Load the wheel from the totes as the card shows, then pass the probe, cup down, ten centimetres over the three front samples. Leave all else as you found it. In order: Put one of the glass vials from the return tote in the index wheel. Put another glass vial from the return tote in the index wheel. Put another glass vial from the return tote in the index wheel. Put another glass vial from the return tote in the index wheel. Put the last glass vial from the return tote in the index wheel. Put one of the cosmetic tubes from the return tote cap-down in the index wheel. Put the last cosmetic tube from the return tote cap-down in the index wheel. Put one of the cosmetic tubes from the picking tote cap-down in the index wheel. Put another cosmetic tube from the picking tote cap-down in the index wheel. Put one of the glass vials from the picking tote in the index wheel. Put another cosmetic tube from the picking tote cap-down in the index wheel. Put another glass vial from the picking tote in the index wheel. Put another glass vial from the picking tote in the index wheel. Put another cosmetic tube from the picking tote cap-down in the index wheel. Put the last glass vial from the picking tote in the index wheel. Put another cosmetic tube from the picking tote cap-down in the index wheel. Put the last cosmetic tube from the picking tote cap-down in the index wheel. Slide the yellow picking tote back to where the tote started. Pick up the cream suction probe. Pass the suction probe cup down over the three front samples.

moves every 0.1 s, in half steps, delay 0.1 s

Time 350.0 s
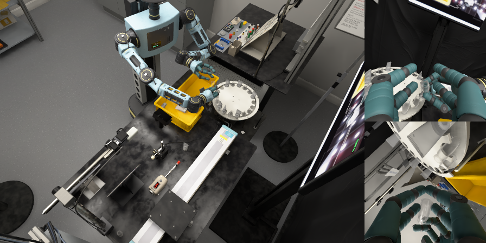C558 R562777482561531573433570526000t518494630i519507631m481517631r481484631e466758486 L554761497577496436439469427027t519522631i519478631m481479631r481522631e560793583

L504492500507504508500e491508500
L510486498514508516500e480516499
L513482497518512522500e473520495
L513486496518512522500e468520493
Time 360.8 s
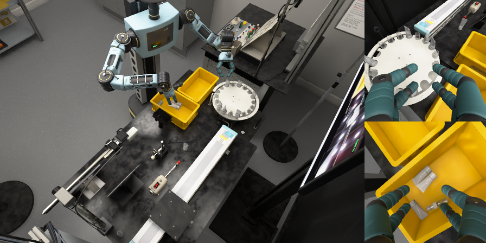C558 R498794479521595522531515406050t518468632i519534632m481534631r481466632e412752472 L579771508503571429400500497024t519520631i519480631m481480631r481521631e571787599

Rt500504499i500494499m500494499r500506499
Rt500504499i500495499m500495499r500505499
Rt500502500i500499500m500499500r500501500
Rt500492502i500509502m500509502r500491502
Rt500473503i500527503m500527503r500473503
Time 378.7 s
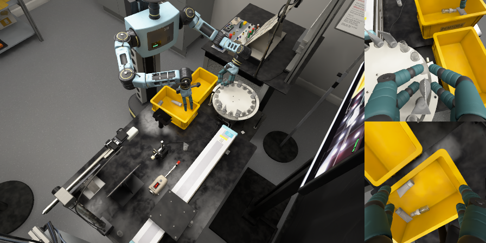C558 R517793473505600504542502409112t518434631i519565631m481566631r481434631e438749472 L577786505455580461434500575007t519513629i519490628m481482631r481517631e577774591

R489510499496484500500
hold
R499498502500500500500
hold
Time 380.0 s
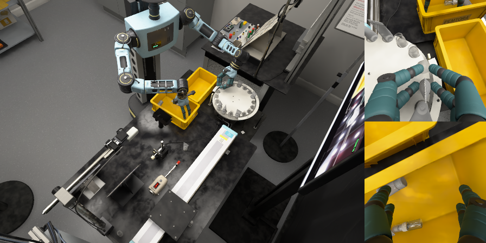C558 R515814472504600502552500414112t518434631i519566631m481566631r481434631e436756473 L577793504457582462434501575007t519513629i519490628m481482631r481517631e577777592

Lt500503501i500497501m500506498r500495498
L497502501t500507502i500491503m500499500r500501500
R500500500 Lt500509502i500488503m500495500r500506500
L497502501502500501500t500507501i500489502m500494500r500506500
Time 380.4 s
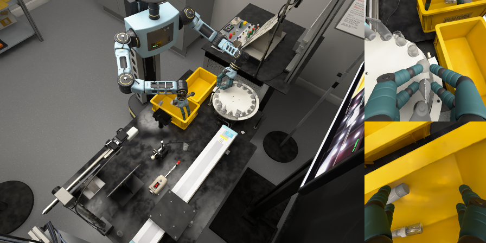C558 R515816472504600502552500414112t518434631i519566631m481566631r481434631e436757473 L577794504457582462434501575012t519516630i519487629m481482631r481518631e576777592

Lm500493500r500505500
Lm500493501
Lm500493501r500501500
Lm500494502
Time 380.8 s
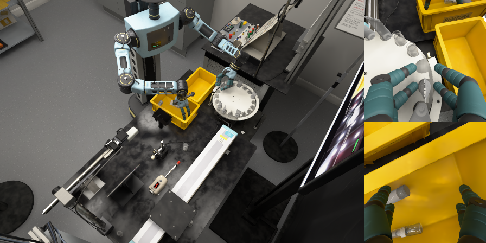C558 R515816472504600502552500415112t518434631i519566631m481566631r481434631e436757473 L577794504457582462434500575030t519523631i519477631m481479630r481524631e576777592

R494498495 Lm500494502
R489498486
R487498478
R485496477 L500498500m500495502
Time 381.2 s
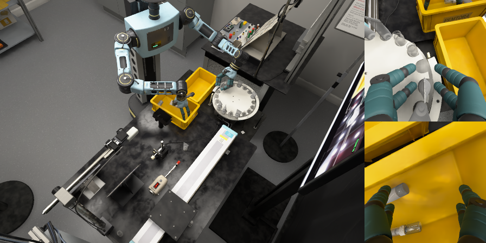C558 R514816470504600502552499415112t518434631i519566631m481566631r481434631e435757473 L577794504457582462434500575030t519523631i519477631m481477631r481524631e576777592

R492490489 L500476500
R501484503 L500450500
R511488519 L497420501m500501500
R513496527 L496406503500498500500m500503499
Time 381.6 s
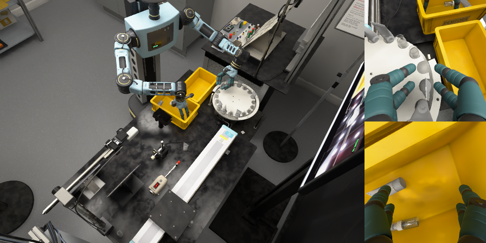C558 R513815469504600502552500414112t518434631i519566631m481566631r481434631e434757472 L577789504457582462434500575030t519523631i519477631m481473632r481524631e577776591

R511510523 L497418505498488499500m500504499
R503518513 L499440506498478499500
R492516494 L499466506496470498500
R486508479 L501480507496466498500
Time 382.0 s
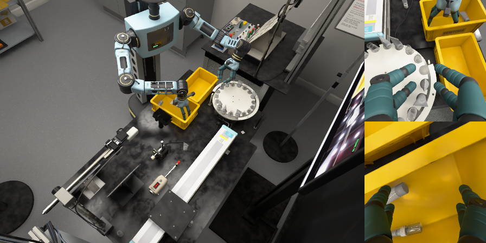C558 R515817472504600502552500415112t518434631i519566631m481566631r481434631e436758473 L577775504462582457427501568030t519523631i519477631m481476631r481524631e579771590

R479502470 L498488508496462500500
R479494470t500506500i500494500m500494500r500506500 L500490509495460502500
R486472479t500512500i500488500m500488500r500512500 L500492509495458502500
R494444490t500511500i500488500m500488500r500512500 L500492509493458501500
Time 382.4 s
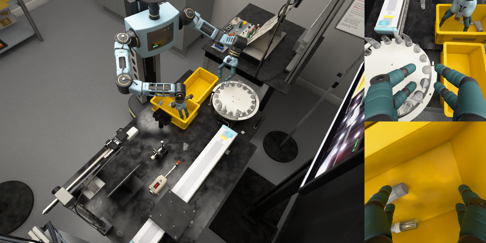C558 R512817467504600502552500415110t518437632i519563631m481563631r481437631e433758472 L577774505472581448414503551030t519523631i519477631m481476631r481524631e579773594

R496420498500496500500t500511500i500489500m500489500r500511500e498464495 L500492509492460503500
R496412504500490500500t500511500i500489500m500489500r500511500e498458495 L498492508491462504500
R495426506499478497500t500511500i500489500m500489500r500511500 L500490509488458505500
R495450511499468497500t500511500i500489500m500489500r500511500 L499490511486452506500
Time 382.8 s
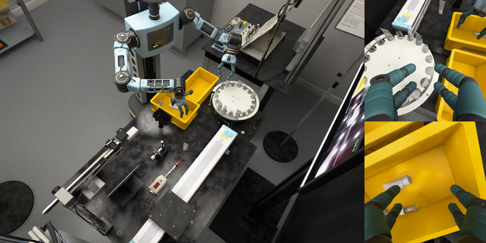C558 R511802467505600502557499418077t518454632i519547631m481547631r481452631e432751471 L578772506486577438403503525030t519523631i519477631m481477631r481524631e579777601

R492474512499462497500t500511500i500489500m500489500r500511500 L499490511484450505500
R491486513497458496500t500511500i500489500m500489500r500511500 L500492509486456506500
R488492514498452495500t500511500i500489500m500489500r500511500 L499494506490470506500
R488494514496446494500t500512500i500488500m500488500r500512500
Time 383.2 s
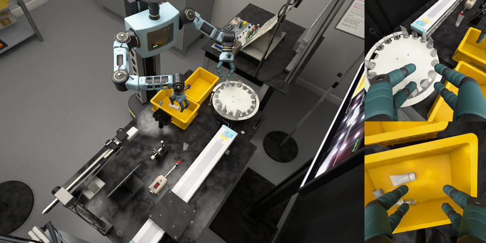C558 R510798468507600502573497431055t519465632i519536632m481537632r481463631e431750471 L579771508500571430400501500030t519523631i519476631m481477631r481524631e578779605

R490494515498448495500t500505500i500489500m500489500r500511500
R491494513498452495500t500505500i500494500m500494500r500506500
R490492515496450494500t500503499i500498499m500498499r500502499
R489492517496446496500t500507498i500493498m500493498r500507498
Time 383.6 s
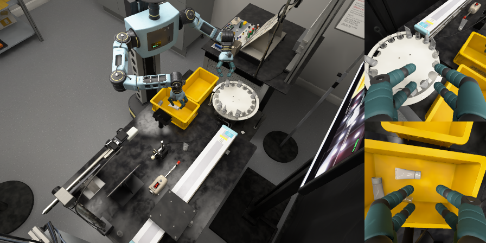C558 R509797471509600503590493457036t519474632i519526632m481526632r481473632e428750471 L579771508502570429400499496030t519523631i519476631m481477631r481524631e578780606

R487494516496450496500t500501500i500498500m500498500r500502500 L497498501
R490494515496454496500i500499500m500499500
R489494517495446493500e487496500
R487490518493432492500e482496500
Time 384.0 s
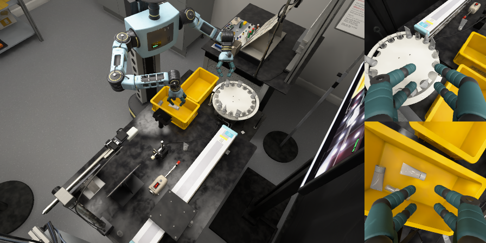C558 R507796473512599503598489487031t519476631i519523631m481524631r481476631e425751471 L579771508502571429400499496030t519523631i519476631m481477631r481524631e578780606

R486490520493432492500e482494500
R487492516494442495500
R493496510496464496500
hold
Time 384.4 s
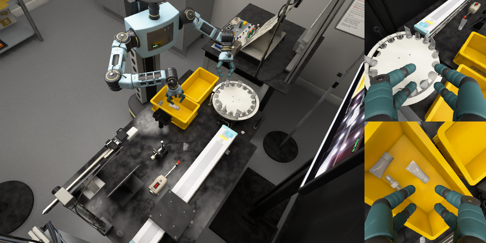C558 R505795476515599504595485527032t519476631i519524631m481524631r481476631e421750471 L579771508502571429400499496030t519523631i519476631m481477631r481524631e578780606

hold
hold
R502498501499486497500
R506496501497468492500
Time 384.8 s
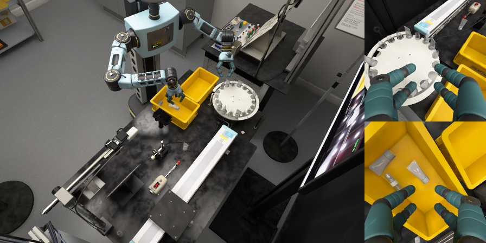C558 R505795476515599504594484529032t519476631i519524631m481524631r481476631e421750471 L579771508502571429400499496030t519523631i519476631m481477631r481524631e578780606

R513496500494442486500
R519496498492424480500
R521504497492420480500
R519514498493430483500
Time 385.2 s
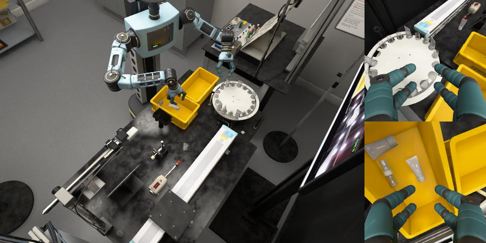C558 R508795476522597508577478561032t519476631i519524631m481524631r481476631e420751471 L579771508502571429400499496030t519523631i519476631m481477631r481524631e578780606

R513536500495448488500
R507554499496466491500
R502566501e496520503
R500568500
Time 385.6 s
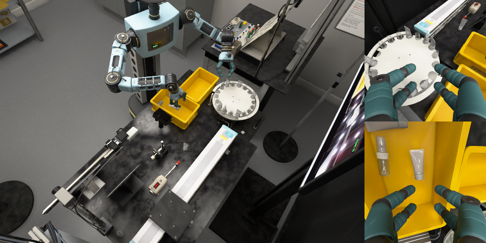C558 R511801476525596512553476581032t519476631i519524631m481524631r481476631e420754471 L579771508502571429400499496030t519523631i519476631m481477631r481524631e578780606

R497568501498498499500
R497566501
R499562502
R499554502t500506500i500495500m500495500r500506500
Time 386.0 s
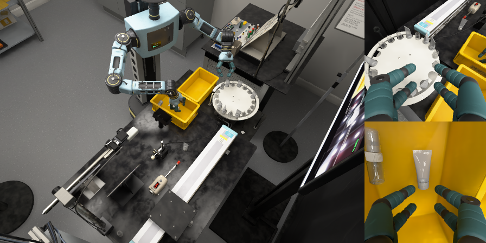C558 R511813476526596512551476582032t519476631i519524631m481524631r481476631e420758472 L579771508502571429400499496030t519523631i519476631m481477631r481524631e578780606

R498536504
Rt500506500r500506500
Rt500505500i500495500m500495500r500506500
R499504502t500503500i500495500m500495500
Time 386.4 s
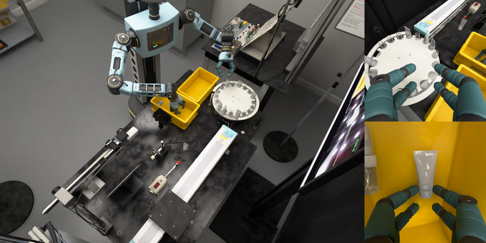C558 R511819476526596512551476583021t518482631i519520631m481520631r481481631e420761473 L579770508502571429400500496030t519523631i519476631m481477631r481524631e578780606

Rt500502499i500496499m500496499r500504498
Rt500505498i500491497m500493497r500508497
Ri500490496m500493497r500508497
Rt500506498i500489496m500493497r500507497
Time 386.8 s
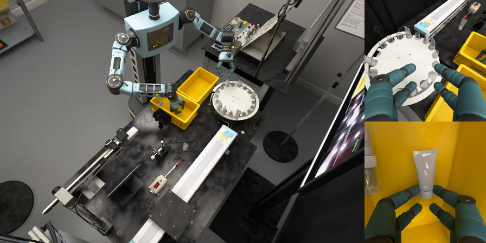C558 R511819476526596512551476582018t518484630i519518631m481514629r481488630e420761473 L579771508502571429400499496030t519523631i519476631m481477631r481524631e578780606

R499500502m500496499
hold
Rr500501500
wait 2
R499474502 L498496499499510484500
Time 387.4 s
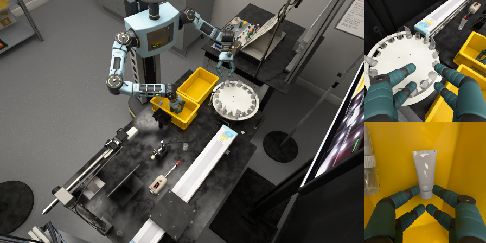C558 R511819476526596512551476582017t518485630i519518631m481509628r481493628e420761473 L579771508502571429400499496030t519523631i519476631m481477631r481524631e578780606

R499446502 L496492498499520466500
R500412500 L494486495497534443500
R499394502 L492482494497546425500
R504390502504504497500e504456493 L491480491499554412500
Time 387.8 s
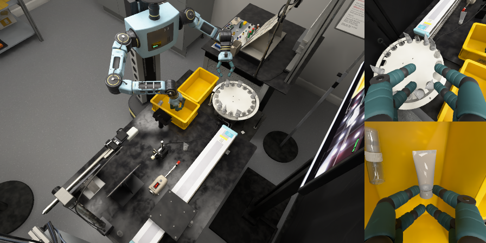C558 R511807476526596511551476582017t518485630i519518631m481509628r481493628e420757472 L578769507510568427405528513030t519523631i519476631m481477631r481524631e579778607

R508398502504510496500e507462495 L493478492499556408500t500502500i500499500m500499499r500501500
R518420500508518493500e511474496 L493478492500556406500
R529440501511526488500e510488498 L490480493501556404500m500499500
R536458500513532484500 L488482492506554403500
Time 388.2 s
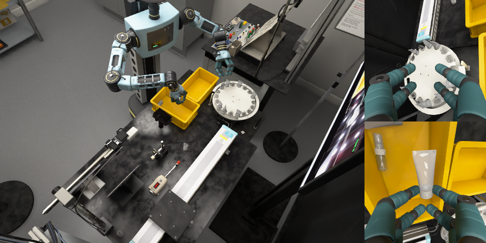C558 R513793476530595512556472578017t518485630i519518631m481509628r481493628e420752471 L578765505520561423438568538032t519524631i519476631m481476631r481524631e581774609

R542466501514538480500 L487484494509552402500
R545470500517540479500 L486484493511548403500
R547470499520542479500 L487486495514542406500
R545470500520540479500 L488488496513532421500
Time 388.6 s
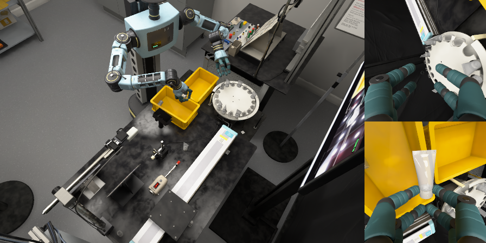C558 R521787475543590513568459560017t518485630i519518631m481509628r481493628e422752471 L576763503529550418500585552033t519525631i519476631m481475631r481525631e583770612

R543472499520536479500 L487490498511524438500
R545472500522538478500 L489494499509518451500
R549470500527540478500 L489494499508518453500
R547470501526536479500 L487494498513520439500
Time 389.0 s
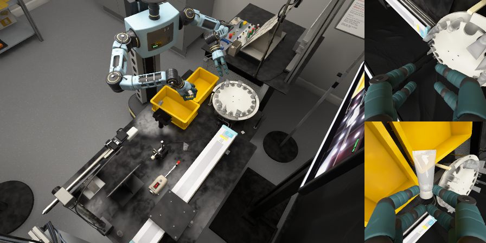C558 R529782475556582512574444537017t518485630i519518631m481509628r481493628e423753471 L574761503535543417539574555033t519525631i519476631m481476631r481525631e584767613

R542472501523532480500 L486492497517524421500
R549468500530536475500 L479494496523526406500
R561462499539544471500e517510502 L476494499526526399500e505480489
R561462499542544470500 L474496498530524396500
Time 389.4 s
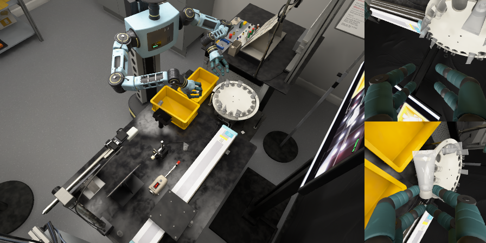C558 R539776475569571512571430510017t518485630i519518631m481509628r481493628e426755471 L572760502542534416575539553033t519525631i519476631m481476631r481525631e584765612

R552468499535536475500 L474496498532520402500
R530480502522522484500 L478498500529514416500
R513490500511510492500 L479498501523510433500
L484498501518506446500
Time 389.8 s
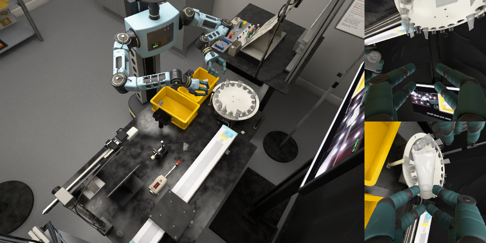C558 R547771475580560510561423482017t518485630i519518631m481509628r481493628e429756472 L568759501549524416587482545033t519525631i519476631m481476631r481525631e585762609

L484500501515504452500
L481502502521504441500
L477504502529504425500
L470502501536502411500e498486459
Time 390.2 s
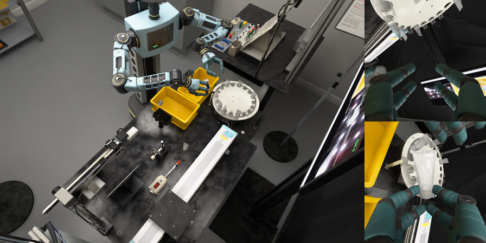C558 R548771475580559510560422481017t518485630i519518631m481509628r481493628e429756472 L565759501553516416577449539033t519525631i519476631m481475631r481525631e585762606

L466504501540500402500e497482452
L463506502544496399500
Rt500504499i500489496 L462508503546492400500
L462508505548488401500
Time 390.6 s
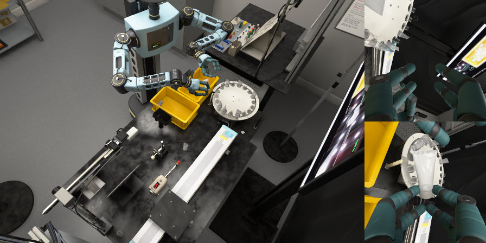C558 R548771475580559510560422481017t518485630i519518631m481509628r481493628e429756472 L560760502559503419533408520033t519525631i519476631m481475631r481525631e585759598

L459510506549486402500
L459512506549484404500e482474433
L462512503547482407500
L469510495540484421500
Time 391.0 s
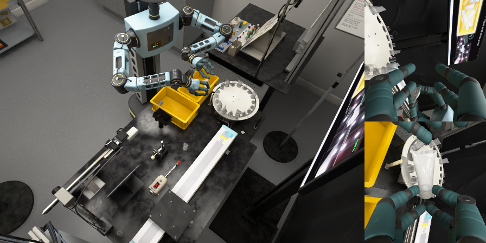C558 R548771474580559510560422481017t518484631i519517631m481509628r481493628e429756472 L553762502563490423474404492033t519525631i519476631m481475631r481525631e582756587

L476512486531488439500
L486514470520492461500
L495516462511496479500
L498510468
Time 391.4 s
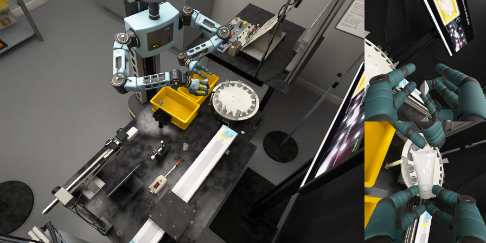C558 R547771474580559510560422481017t518484631i519517631m481509628r481493628e429756472 L550764499563480425444422473033t519525631i519476631m481475631r481525631e578753578

hold
L499500497
hold
hold
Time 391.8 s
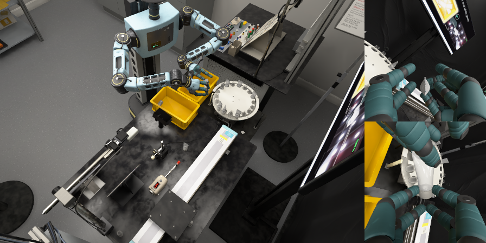C558 R547771474580559510560422481017t518484631i519517631m481509628r481493628e429756472 L550765496563480425442423472033t519525631i519476631m481475631r481525631e577753575

hold
hold
L500504487496498498500
L499510470493496496500
L500514460
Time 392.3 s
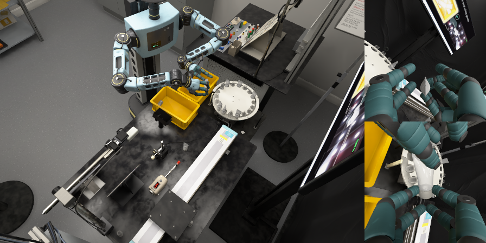C558 R548771475580559510560422481017t518484631i519517631m481509628r481493628e429756472 L550766493564478426442423473033t519525631i519476631m481475631r481525631e576754573

L502512461
L502508474
hold
hold
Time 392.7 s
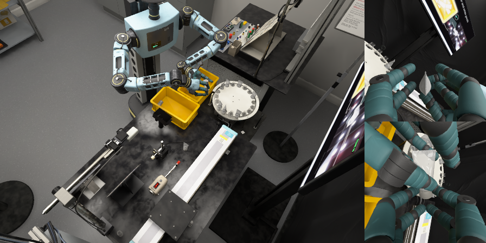C558 R547771474580559510560422481017t518484631i519517631m481509628r481493628e429756472 L550767488564476427442423473033t519525631i519476631m481475631r481525631e573756570

L499498502t500495500i500504500m500505500r500496500
hold
Lt500495500i500504500m500505500r500496500
Lt500495500i500504500m500505500r500496500
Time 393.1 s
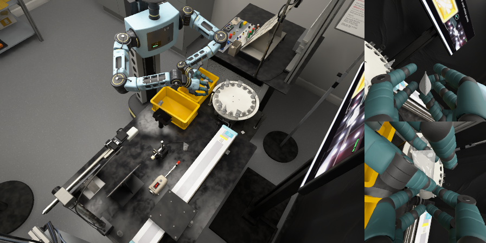C558 R547771474580559510560422481017t518484631i519517631m481509628r481493628e429756472 L550767488564476427442423473026t519521631i519478631m481479631r481522631e573756570

Lt500496500i500504500m500505500r500496500
Lt500497500i500504500r500496500
Li500502500m500503499r500498500
Lt500497499i500505498m500508497r500493498
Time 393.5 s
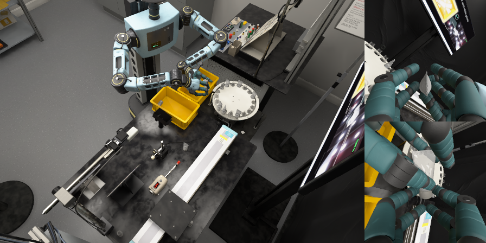C558 R547771474580559510560422481017t518484631i519517630m481509628r481493628e429756472 L550767488564477427442423473018t519516631i519483631m481482632r481519631e573756570

Lt500495498i500507497m500510496r500491497
Lt500494498i500508497m500511496r500489496
hold
Lr500490497
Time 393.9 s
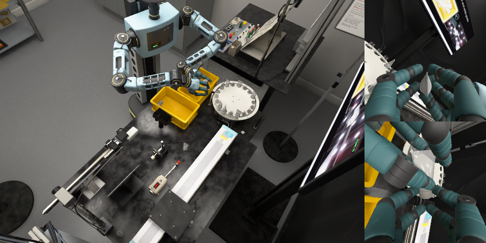C558 R547771474580559510560422481017t518484631i519517630m481509628r481493628e429756472 L550767488564477427442423473006t519511629i519489628m481484631r481518631e573756570

Lt500505502i500494503m500501500r500498500
Lr500497500
Rt500504499i500492497 Li500494503
Rt500501500i500497499 Lr500496500
Rt500499500i500501500m500501500r500499500 Lm500503500r500495500
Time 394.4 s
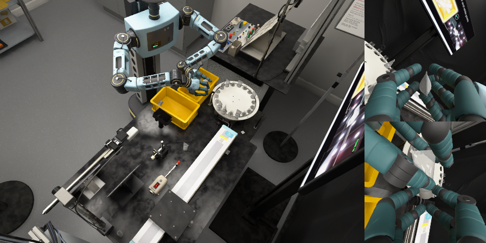C558 R547771474580559510560422481017t518484631i519517630m481509628r481493628e429756472 L550767488564477427442423473014t519515631i519485631m481482631r481518631e573756570

Rt500497500i500503500m500503500r500497500
Rt500495500i500505500m500506501r500494501 Lm500504499r500495499
Rt500493500i500508500m500511502r500488502 Lm500505499r500495499
Rt500495500i500505500m500511502r500487502 Lm500506498
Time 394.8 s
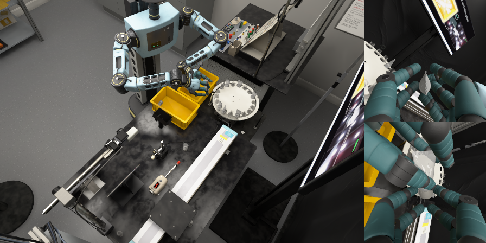C558 R547771474580559510560422481025t518480631i519521631m481512628r481489628e429756472 L550767488564477427442423473015t519515631i519484631m481482632r481517632e573756570

Ri500502500m500509502r500489502 Lr500494498
R496496503m500506501 L499498506m500507498
R481486502m500504501r500496501 L499494520498500504500
R461476498501502503500 L502490532495502511500m500507498
